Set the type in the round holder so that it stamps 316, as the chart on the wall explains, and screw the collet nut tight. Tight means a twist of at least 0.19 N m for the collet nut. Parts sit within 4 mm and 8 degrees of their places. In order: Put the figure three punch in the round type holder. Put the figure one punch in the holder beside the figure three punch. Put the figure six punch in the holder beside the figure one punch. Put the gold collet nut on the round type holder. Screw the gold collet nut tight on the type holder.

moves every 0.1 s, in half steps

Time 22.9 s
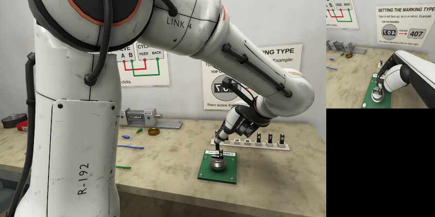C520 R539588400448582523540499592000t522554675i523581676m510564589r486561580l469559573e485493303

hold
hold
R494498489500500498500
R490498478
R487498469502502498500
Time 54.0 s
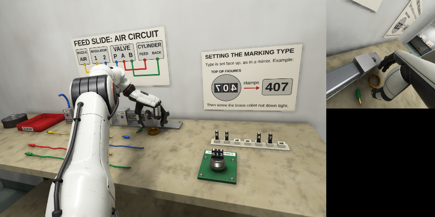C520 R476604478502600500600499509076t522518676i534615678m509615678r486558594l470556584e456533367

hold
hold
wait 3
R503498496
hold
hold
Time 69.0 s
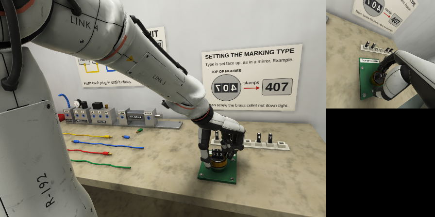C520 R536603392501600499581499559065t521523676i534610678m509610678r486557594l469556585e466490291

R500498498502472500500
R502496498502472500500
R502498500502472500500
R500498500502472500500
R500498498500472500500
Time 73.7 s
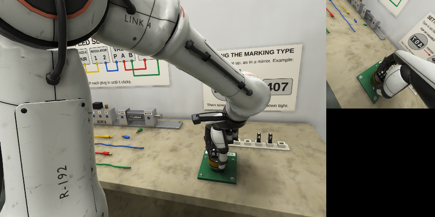C520 R535603392499600500492499600050t522532676i534604678m509604678r486560580l469560572e474490299

R500498500501554496500
R500498500501546496500
R500498500500534498500
R502498500500528498500
R502498500498528498500
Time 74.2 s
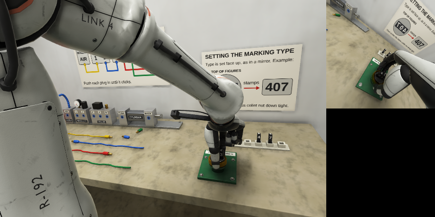C520 R535603392500600501536499593050t522532676i534604678m509604678r485561579l469560572e467490292

R502498500498526498500
R502498500500526498500t499518496
R502498498500528498500
R502498498500528500500
R502498500498526500500
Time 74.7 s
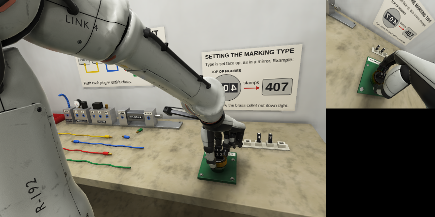C520 R535603392501600501559499581050t522532676i534604678m509604678r485561579l469560572e465490290

R502498500498528500500
R502498498500528498500
R502498498500526498500
R504498499498528500500
R504498499498528500500
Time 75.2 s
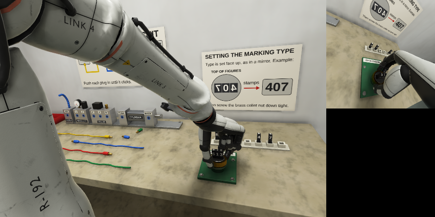C520 R535603392501600501578499563050t521532676i534603678m509604678r485561579l469560572e465490290

R504498499498530500500
R504498499498546500500
R504498499498562500500
R504500499498570498500
R504500499498582500500
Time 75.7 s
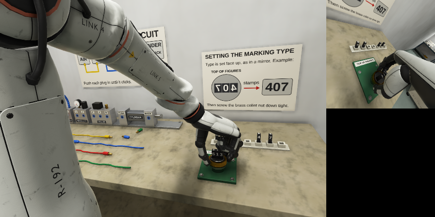C520 R535603393501600501598499521050t521531676i534603678m509603678r485561579l469560572e468490296

R504500499498592502500
R505500497496598501500
R503500496496602501500
R503500496496602501500
R503500494498604502500
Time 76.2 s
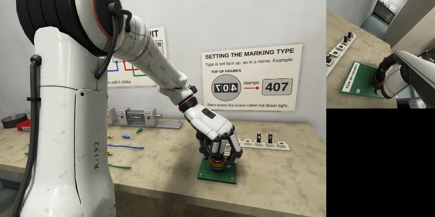C520 R536603393501600500576499435051t520530676i534602678m509603678r485561579l469560572e476496321

R503500494497602504500
R501500494499604504500
R501500494499604504500
R501502494499604504500t503520496m499494498
R501500494499604504500
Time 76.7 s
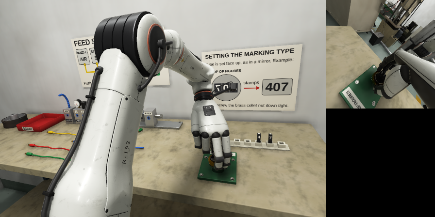C520 R536603393501600499491499400050t520531676i534602678m509603677r485561579l469560572e489507339

R499500494501602504500
R499500494501588504500
R499500494501570504500t503516497i500495499m500495499
R499500496501546504500t501506500i500498500m500498500
R499500496504524503500t500499500i500501500m500501500
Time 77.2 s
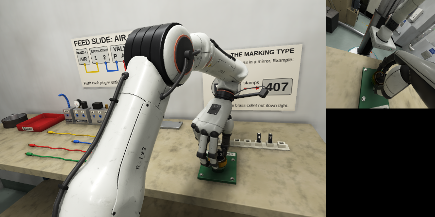C520 R536603393500600499429499429051t519531676i534602678m508603677r485561579l469560572e499511339

R499500496504506503500t501499500
R498500498502490502500t501498500i500502500m500502500
R496498499500470502500t501499500i500503500m500502500
R496498499500448500500t501495500i500506500m500505500r500499501l500499501
R496498499500426500500t501495500r500498506l501498505
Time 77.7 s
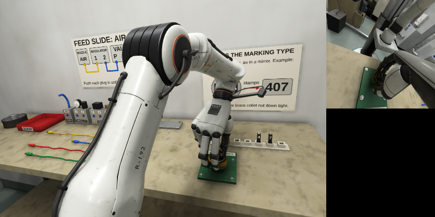C520 R536603392499600500441499419059t520526677i534606678m508607678r485561580l468559572e497511339

R496498499500408500500t501496500m501503500r500498505l501498504
R496498499498400498500t501499500r500498509l501498508
R498498500498396498500l500499505
R498498500498396498500r500499507l500500504
R496496497498398498500r500500503l501500502
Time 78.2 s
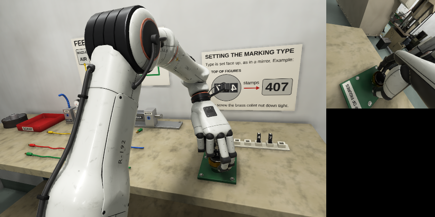C520 R536603392499600499520499402065t521523677i534609678m509610678r486558590l469557581e484503334

R496496497498396498500r500500503l501500502
R498496498500396498500l501500502
R498498498500398500500l500499502
R496496497500400500500
R496496497502402498500l501499501
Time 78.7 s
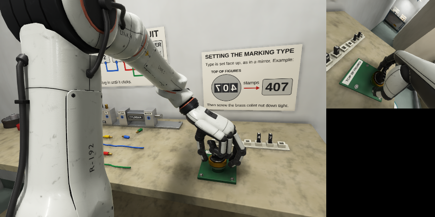C520 R536603392500600498592499461065t521523677i534609678m509610678r486557594l469556584e473492312

R499496496502402498500
R499498496502412498500
R499498496502426498500
R499498496502432500500
R498496498504446501500
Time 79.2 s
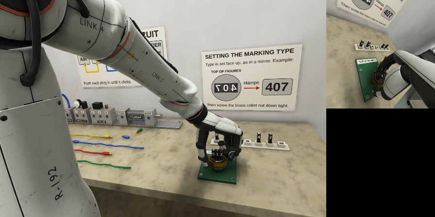C520 R535603392501600498589500546065t521523677i534609678m509610678r486557594l470555584e467490293

R500496498504462499500
R500498498502472498500
R500500498502474500500
R502498498502472502500
R502498498502474500500
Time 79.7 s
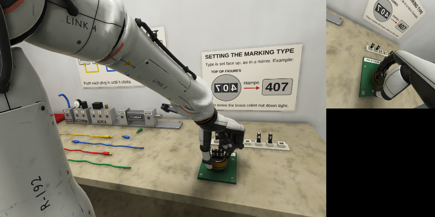C520 R535603392501600499570499571065t521523677i534609678m509610678r486557594l470555584e465490290

R500498498502474500500
R500498498500472500500
R500498498500474500500
R500500498502474502500
R500500498502472502500
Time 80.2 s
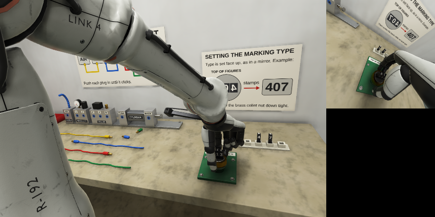C520 R536603392502600500550499587065t521523677i534609678m509610678r486557594l470555584e465490290

R502498500500472500500
R500498500500474500500
R498500500500474502500
R500500500502470502500
R500500498502460500500
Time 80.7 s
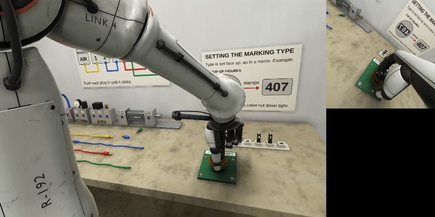C520 R536603392501600500525499597065t521523677i534609678m509610678r486557594l470555584e468490294

R500500498500450500500
R502498500500446502500
R502500498500440502500
R500502498500424502500
R500502498498410502500
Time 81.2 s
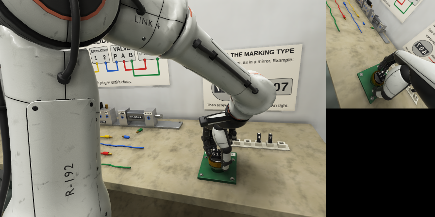C520 R536603392502600502469499595065t521523677i534609678m509610678r486557594l470555584e480491302

R500502498498404502500
R502502498498402502500
R500502498495418503500
R500502498495438503500t500503500i500497500m500497500
R500502498496460501500t500505500i500495500m500496500
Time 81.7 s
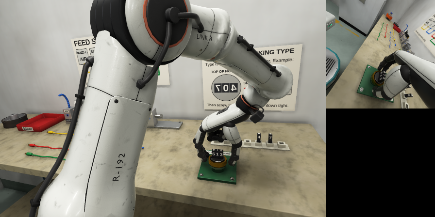C520 R536603393500600503411499545064t521524677i534609678m509609678r486557594l470555584e496499318

R500502498496480501500t500505500m500496500
R498500498t500504500i500495500m500496500
Rt500504500i501500500m500496500
Rt500504500i500501500m500501500
Rt500499500m500501500
Rt501506499i499495499m500496499r500500499l500500499
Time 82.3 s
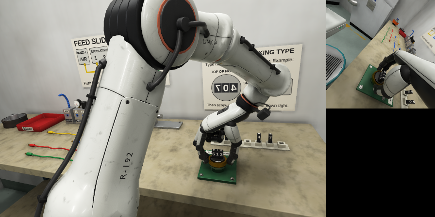C520 R536603392499600501407499537054t521530677i534606678m509605678r486557594l470555584e498501320

R498500498500506500500t501512498i499491499m500492498r500500496l500500496
R498498498500516500500t501518497i499489499m500490498l501501496
R498498498500536500500i499491499r500500496l501501496
R500498498500556500500t502518496i499490498m499490498r500500496l501501496
R500498498502578498500r500501496
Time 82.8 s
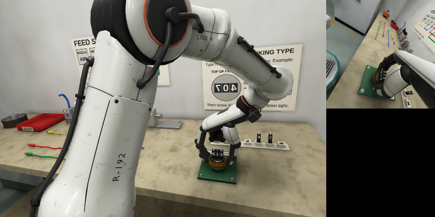C520 R536603392499600500419499559050t521531676i534603678m509603678r486557588l470557579e494498315

R498498498502594498500t502518496r500501496l501501497
R498498498502596498500r500501496l500501497
R500498498502594498500
R500496498503580496500m500492498r500501496l500501497
R500496498503564496500
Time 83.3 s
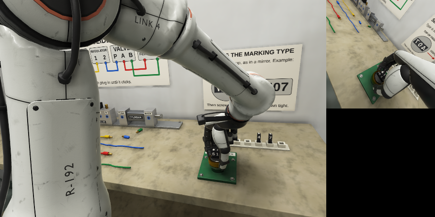C520 R536603392499600500484500599050t522531676i534603678m508603678r486558583l469558575e476491300

R500496498501554496500
R500498498501550496500r499502498l500501499
R500498498501542496500
R500498498500532498500
R500498498500528498500
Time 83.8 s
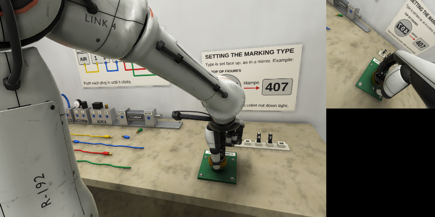C520 R535603392500600501531499595050t522531676i534603678m509603678r486560580l469560572e467490293

R500498498500526498500
R500498498498526498500
R502498498498526500500t499518497r500501499
R502498498500526500500
R500498498500528500500
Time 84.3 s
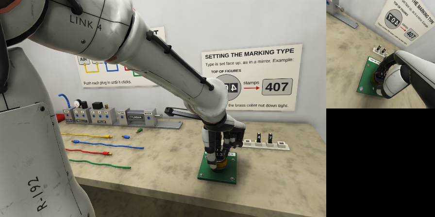C520 R535603392501600500555499583050t522531677i534603678m509603678r486561579l469560572e465490290

R500498498500528498500
R502498498500528498500
R502498498500528500500
R502498498498528500500
R502498498498528500500
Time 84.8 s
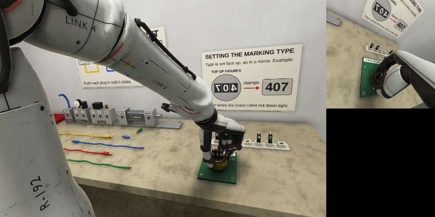C520 R535603392501600500575499566050t522531677i534603678m509603678r486561579l469560572e465490290

R502498498500528500500
R502498498500534500500
R502498498498550498500
R502498498498564498500
R502498498500574500500
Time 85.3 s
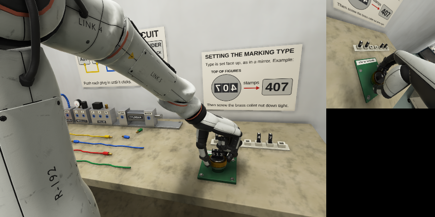C520 R535603392501600500593499537050t521531677i534602678m509602678r486561579l469560572e467490295

R502500498500586500500
R502500498498594500500
R502500498496598501500
R503500496498600502500
R501500496498604502500
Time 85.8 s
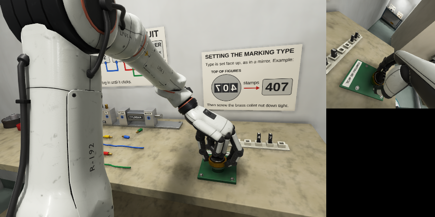C520 R536603393501600500584499446050t520530677i534601678m508602678r486561579l469560572e475494318

R501500496497604504500
R501502496497602504500
R501502496497604504500
R501502496499602504500
R499502496501602504500
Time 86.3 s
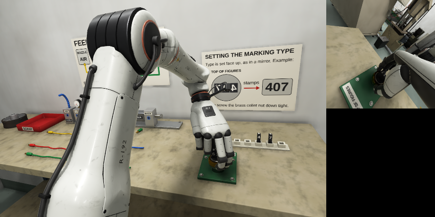C520 R536603393501600499504499400050t519530677i534601678m508602678r486561579l469560572e487506337

R499502496501604504500t504520496i499493499m501493498
R499500496501600504500
R499500496501582504500
R501500496501562504500t503513498i499495499m500495499
R501500496503538505500t501503500i500499500m500499500
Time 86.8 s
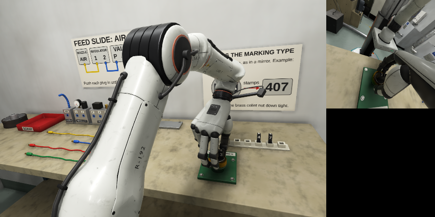C520 R536603392500600498430499428050t518530677i534601678m509602678r486561579l469560572e499511339

R499500496504518503500t500499500i500501500m499500500
R498500498502500502500t501498500i500501500m500501500
R498500500502484502500t501498500i500502500m500502500
R498500500502462502500t501498500i500503500m500503500
R496500499502440500500t501494500i500507500m500507500r500499502l500499502
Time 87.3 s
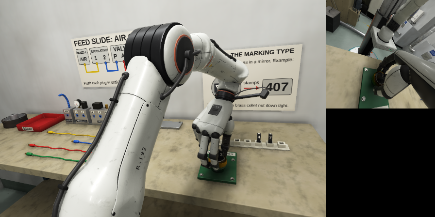C520 R536604392499600500435499424056t518527677i534604678m509605678r486561579l469560572e499511339

R496498499500420500500t502496500r501495505l501496504
R496498499500404500500m500503500r500497509l500498506
R496498501498398498500t502500500r500499505l502497506
R496498499498398498500m500499500r500500503l501499508
R496496499498396498500r500500503
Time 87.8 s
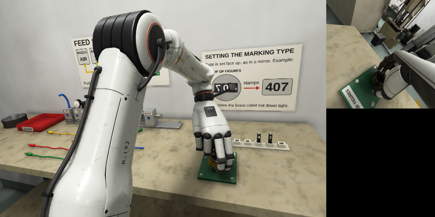C520 R536604392499600499515499401066t521523677i534610678m509610678r486557587l470555580e486505336

R496496499498396498500
R496496499500398498500r500500503
R496498497500396500500r500500503
R496498497500398500500r500500503
R496498497500400498500r500500503
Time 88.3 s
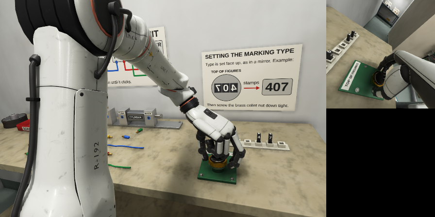C520 R536604392500600498586499448066t521523677i534610678m509610678r486557592l470555584e474494316

R496498497502398498500
R497496495502406498500
R499496496502416498500
R498498498502428500500
R498498498502434500500l500500501
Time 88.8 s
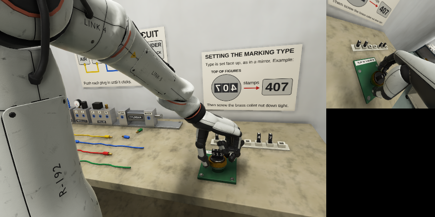C520 R536604392501600498592500539065t521523677i534610678m509610678r486557594l470555584e467490294

R498498498504452501500
R501498496504466501500
R501498496502472500500
R500498498502474500500
R500498500502474500500
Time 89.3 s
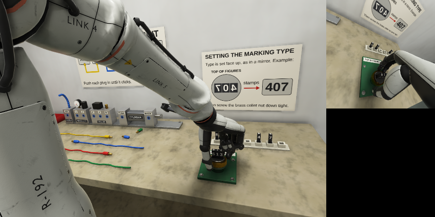C520 R536604392502600499574499567065t521523677i534610678m509610678r486557594l469555585e465490290

R502498498502474500500
R500498498502474502500
R500500498502474502500
R500500500500474500500
R500500500500474500500
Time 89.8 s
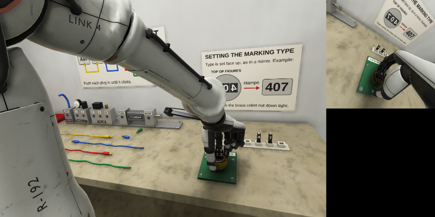C520 R536604392502600500553499585065t521523677i534610678m509610678r486557594l469555585e465490290

R500498498502474500500
R500498498502474502500
R500500500500474502500
R500500500500472500500
R500500500502470500500
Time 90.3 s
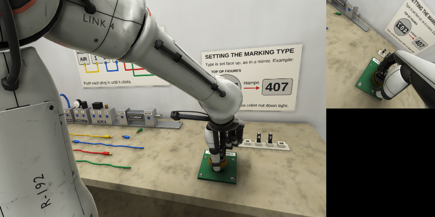C520 R536604392502600500533500595065t521523677i534610678m509610678r486557594l469555585e468490293

R500500498500460502500
R500500498500450502500
R502498498500446500500
R500500498500438500500
R500502498500422502500
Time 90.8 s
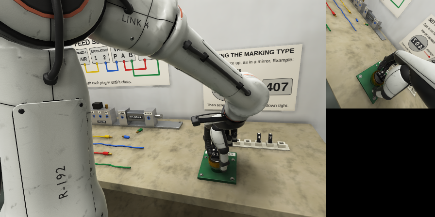C520 R536603392502600501489499599065t521523677i534610678m509610678r486557594l469555585e476491300

R502502498498410502500
R502502498498402502500
R500502498497406504500
R500502498495420503500
R500502498495438503500t500504500i500496500m500496500
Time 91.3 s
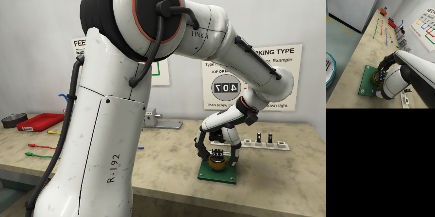C520 R536603392501600503415499553065t521523677i534610678m509610678r486557594l469555585e494498316

R498502498496462501500t500506500i500495500m500495500
R500502498496482501500i500495500m500494500
R498500498t500505500i500495500m500495500
Rt500505500i500499500m500499500
Rt500505500
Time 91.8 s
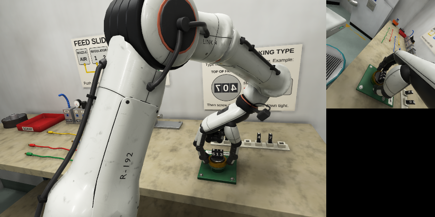C520 R536603392499600501407499537053t521530677i534605678m508605678r486557594l469555585e498501320

Rt501505499i499497500m500497499r500500499l501500499
Rt501512497i499492499m500491498r500500496l501501497
R498500498500506500500t502523494i498487497m500486496l501501496
R498498498500518500500t503531491i498483496m500483494r500500496l501501496
R500498498500538500500t503531492i498485497m500484495r500500496l501501496
R500498498500558498500t503532492i498484497m500483495r500500496
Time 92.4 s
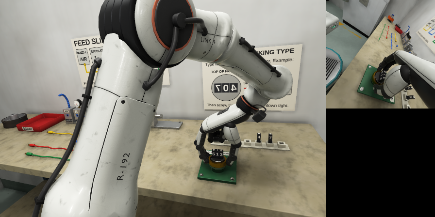C520 R536604392499600501413499550049t521532676i534602678m509602677r486557589l470557580e496499318

R498496498500580498500r499500496l500501497
R498496498502596498500r499501496l500500497
R501496496502598498500
R501496496503592496500r500501496l500501497
R500496498503576496500
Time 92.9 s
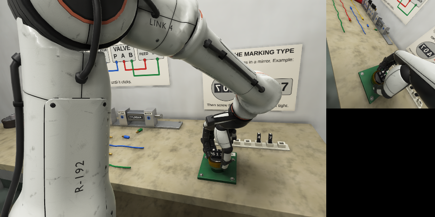C520 R536604392499600500478500598049t521532676i534602678m509602678r486558583l470558575e479491302

R500496498503560496500
R500496498501552496500r500502498l500501498
R500498498501550496500
R500498498501542496500
R500498498500532498500r499502499
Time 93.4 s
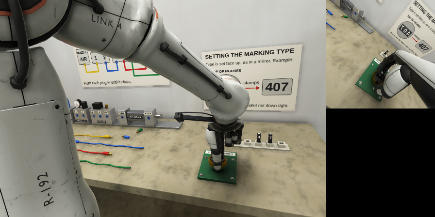C520 R535604392500600501528499596049t522532676i534602678m509602678r486560580l469559572e468490294

R502498498500528498500
R502498498500526498500
R500498498498526498500
R502498498498526500500
R502498498500526500500
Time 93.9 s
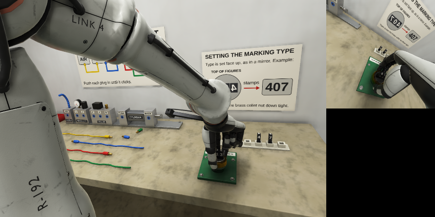C520 R535604392501600500552499586049t522532677i534602678m509602678r485561580l469559572e466490291

R500498498500526498500
R500498498498528498500
R500498498498528500500
R502498498500528500500
R502498498500528500500
